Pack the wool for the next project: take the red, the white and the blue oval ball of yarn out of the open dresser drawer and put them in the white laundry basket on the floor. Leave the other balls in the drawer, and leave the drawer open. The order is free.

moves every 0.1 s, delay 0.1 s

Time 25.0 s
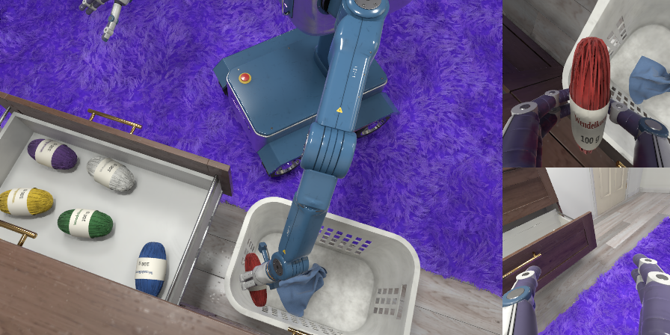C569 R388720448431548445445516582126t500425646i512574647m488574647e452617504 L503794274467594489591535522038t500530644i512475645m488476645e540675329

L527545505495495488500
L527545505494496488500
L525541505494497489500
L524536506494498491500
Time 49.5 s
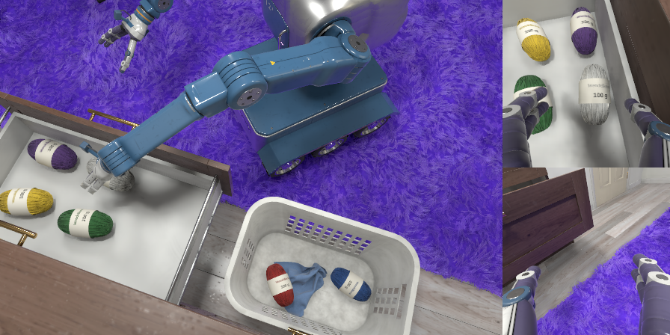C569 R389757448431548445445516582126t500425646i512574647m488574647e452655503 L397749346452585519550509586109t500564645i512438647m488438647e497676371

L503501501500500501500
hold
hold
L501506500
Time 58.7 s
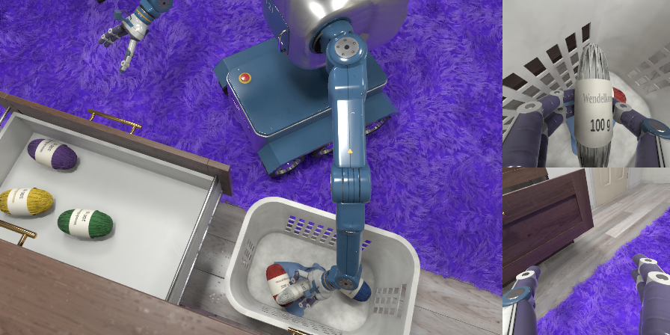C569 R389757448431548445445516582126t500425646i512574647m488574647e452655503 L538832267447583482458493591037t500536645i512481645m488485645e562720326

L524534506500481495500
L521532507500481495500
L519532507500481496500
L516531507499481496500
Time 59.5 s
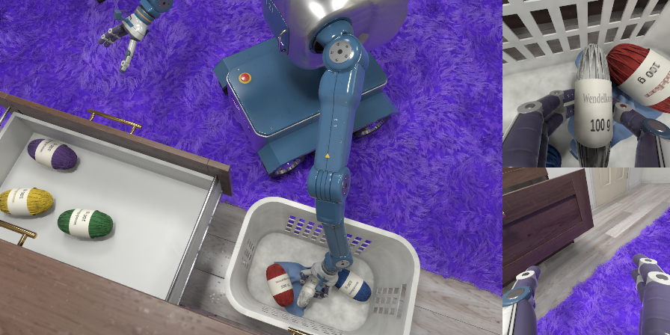C569 R389757448431548445445516582126t500425646i512574647m488574647e452655503 L554860272474588459416501555037t500536645i512481645m488485645e553740333

L499517507499491497500
L497513505499493498500
L498510504500495498500
L499505502
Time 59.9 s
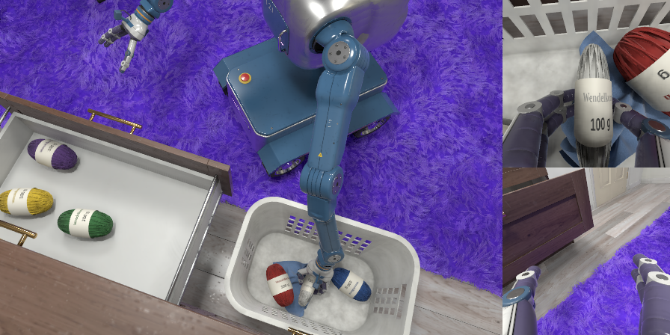C569 R389757448431548445445516582126t500425646i512574647m488574647e452655503 L554867274482588456410504544037t500536644i512481645m488485645e550746337

Lm500519493
hold
hold
hold
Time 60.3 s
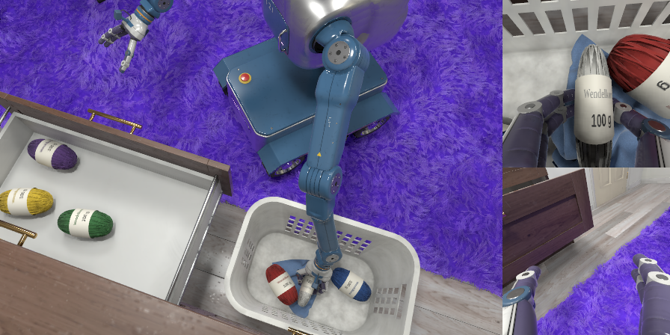C569 R389757448431548445445516582126t500425646i512574647m488574647e452655503 L554867274484588456410505543036t500536644i512481645m488485645e549747338

L501502502t500472491i500519492m500518494
L501501502t500486497i500509497m500509498
L501499502t500501500i500500501m500501500
Lt500502500i500498500m500498500
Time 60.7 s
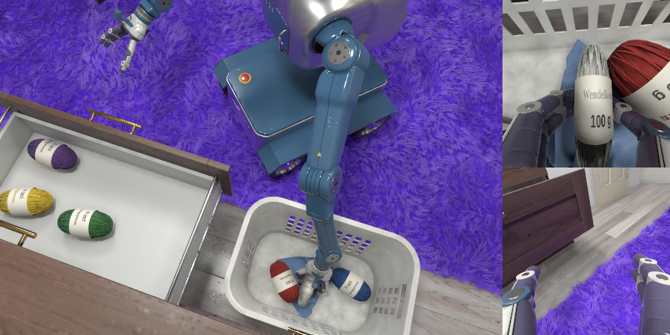C569 R389757448431548445445516582126t500425646i512574647m488574647e452655503 L554867274484588456410505543038t500537644i512480645m488484646e549747338

Lt500503500i500496499m500497499
Lt500510500i500482500m500481500
Lt500524500i500466499m500465500
Lt500526500i500466500m500461500
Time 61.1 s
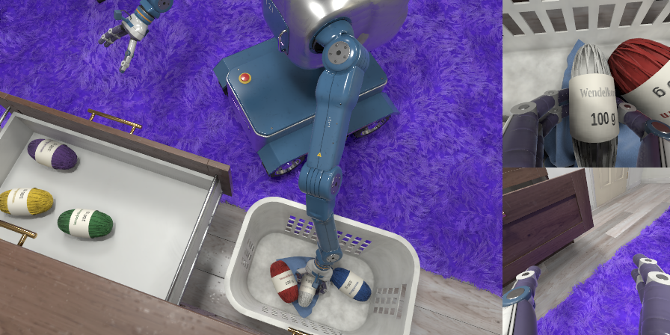C569 R389757448431548445445516582126t500425646i512574647m488574647e452655503 L554867275484588456410505543058t500546645i512469646m488472646e549746337

Lt500513500i500480500m500476500
L499500501t500502500i500493500m500491500
L498500501t500495500
Lt500494500
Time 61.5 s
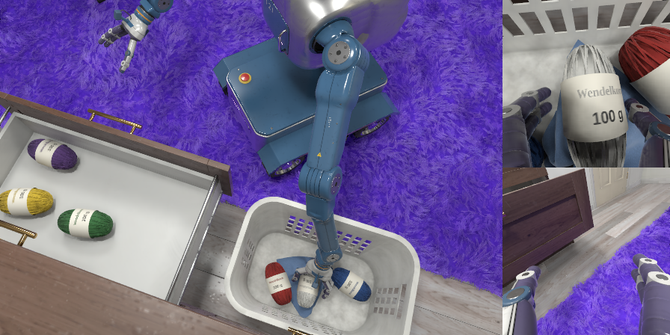C569 R389757448431548445445516582126t500425646i512574647m488574647e452655503 L554867274484588456410505543104t500563645i512443646m488442647e549746337

hold
hold
hold
hold
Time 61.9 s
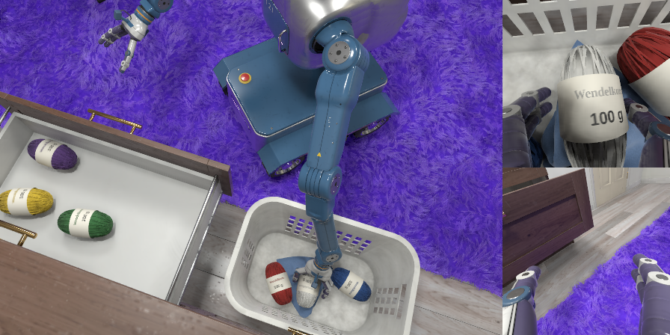C569 R389757448431548445445516582126t500425646i512574647m488574647e452655503 L554867274484588456410505543099t500558645i512443646m488443647e549746337

hold
hold
hold
L500494501500503501500
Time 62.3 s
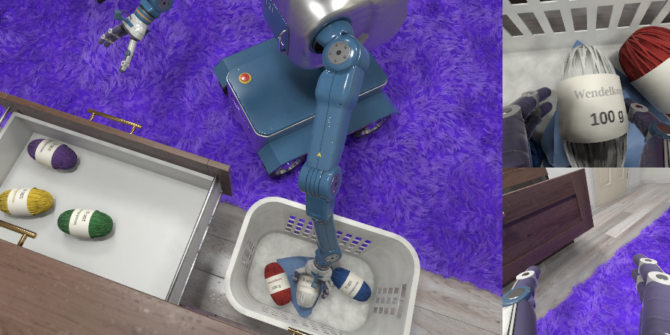C569 R389757448431548445445516582126t500425646i512574647m488574647e452655503 L554867274484588456410505543099t500558645i512443646m488443647e549746337

L499488501501507502500
L496481502503511502500
L493476503504514502500
L488470504503516503500
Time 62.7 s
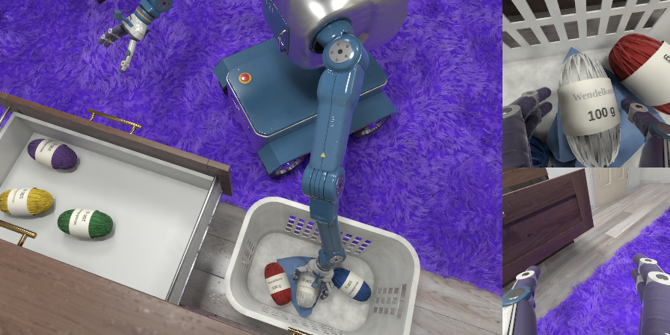C569 R389757448431548445445516582126t500425646i512574647m488574647e452655503 L552861275477589460415502553099t500558645i512443646m488443647e550741334

L483466504503518504500
L477463504503519505500
L474464503503519505500
L470464503501519505500
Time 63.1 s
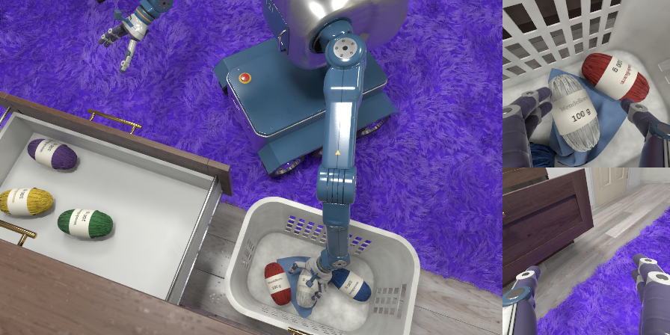C569 R389757448431548445445516582126t500425646i512574647m488574647e452655503 L545849276465589469429497570099t500558645i512443646m488443647e555725328

L467463503500519505500t500503500i500497500m500497500
L465463504499519505500
L464463504498519506500t500506500i500494500m500494500
L463463504498518506500t500510501i500488500m500487500
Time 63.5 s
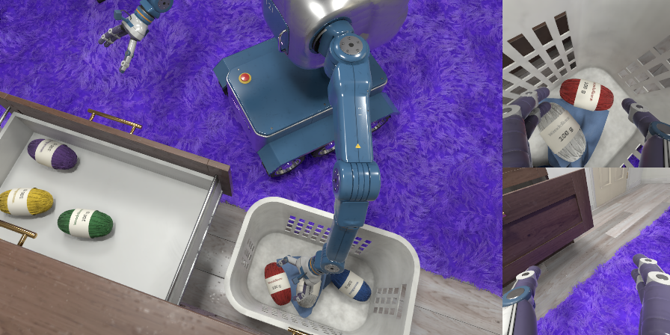C569 R389757448431548445445516582126t500425646i512574647m488574647e452655503 L531834277453586480451493587102t500560645i512441646m488441647e563712325

L461462504497518507500t500505501i500496500m500496500
L460462504496518507500t500509500i500491500m500491500
L460462505496518507500t500507500
L460462505495517506500
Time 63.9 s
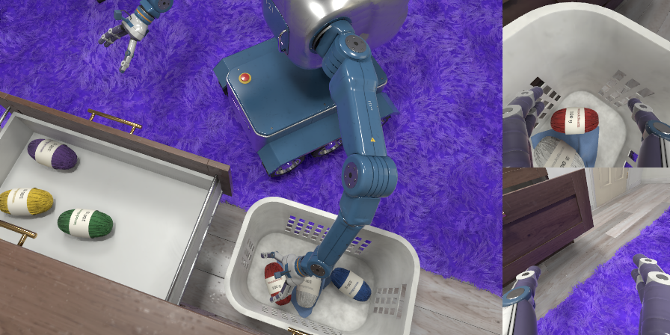C569 R389757448431548445445516582126t500425646i512574647m488574647e452655503 L513816279441580491478495597126t500571646i512429647m488429647e569703325

L457462504494517505500t500502500
L455466502494515504500
L454470500493513503500
L456478499492510502500
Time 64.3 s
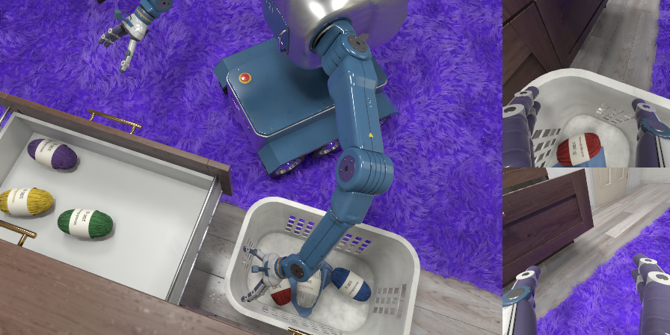C569 R389757448431548445445516582126t500425646i512574647m488574647e452655503 L494802280435576499501502600126t500575646i512426646m488426647e564697325

L459483499492508501500
L468489499494506501500
L475491499495505501500
L487496500
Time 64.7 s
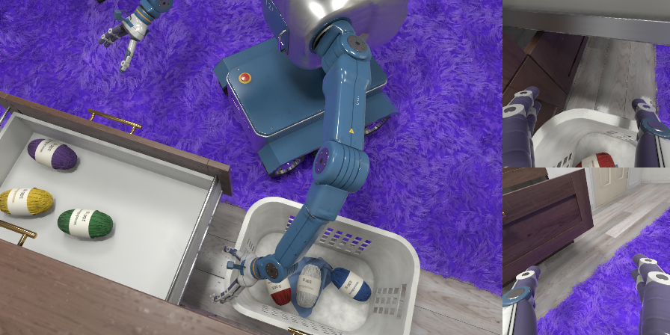C569 R389757448431548445445516582126t500425646i512574647m488574647e452655503 L478796279434575499512512599126t500575646i512426646m488426647e551693327

hold
hold
hold
hold
